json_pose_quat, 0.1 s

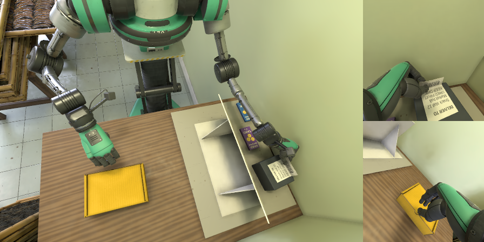R 470 -238 1005, 16 6 -99, 93 34 17, 10, tips 15 34 124, 21 59 125, 4 59 125, -12 60 122, -27 62 110. L 654 441 948, 62 18 -77, 11 -98 -14, 0, tips 15 -39 124, 17 -51 126, 6 -44 73, -10 -40 65, -21 -39 58. Base. Camera 643 -112 1606, -37 21 -91, 26 96 12
{"right": {"position": [0.470, -0.238, 1.005], "rotation": [0.046, 0.571, 0.817, 0.072], "gripper": 0.010, "thumb": [0.015, 0.034, 0.124], "index": [0.021, 0.059, 0.125], "middle": [0.004, 0.059, 0.125], "ring": [-0.012, 0.060, 0.122], "little": [-0.027, 0.062, 0.110]}, "left": {"position": [0.654, 0.441, 0.948], "rotation": [0.085, -0.940, -0.029, -0.330], "gripper": 0.000, "thumb": [0.015, -0.039, 0.124], "index": [0.017, -0.051, 0.126], "middle": [0.006, -0.044, 0.073], "ring": [-0.010, -0.040, 0.065], "little": [-0.021, -0.039, 0.058]}, "base": [0.000, 0.000, 0.000]}

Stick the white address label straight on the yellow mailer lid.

{"right": {"ring": [-0.012, 0.061, 0.122]}, "left": {"thumb": [0.016, -0.046, 0.122], "index": [0.018, -0.044, 0.123], "middle": [0.006, -0.044, 0.070], "ring": [-0.010, -0.040, 0.062], "little": [-0.021, -0.039, 0.056]}}
